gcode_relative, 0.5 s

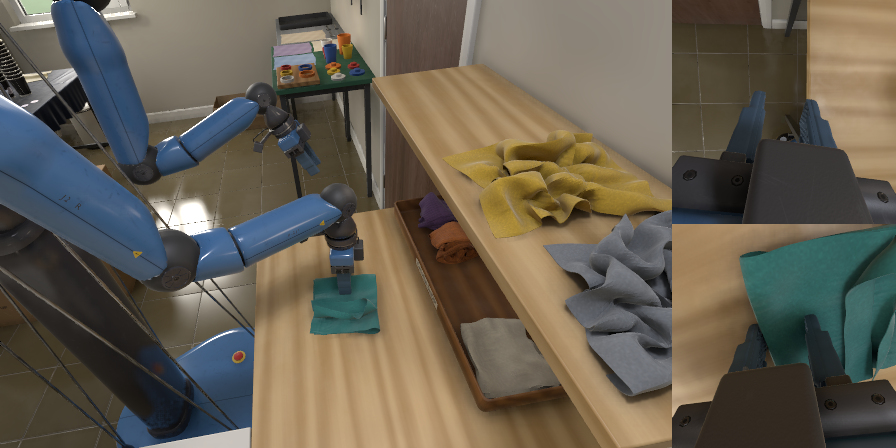R 472 -35 14, -1 -5 -100, -17 -98 5, 40. L 444 282 143, 47 -8 -88, -17 -99 0, 36. Base. Camera 423 -596 668, 6 76 -65, 99 -14 -8

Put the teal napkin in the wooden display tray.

T1 G91 G1 X-1.6 Y-9.3 Z0.1 A0.0 B0.0 C0.0 S12.9
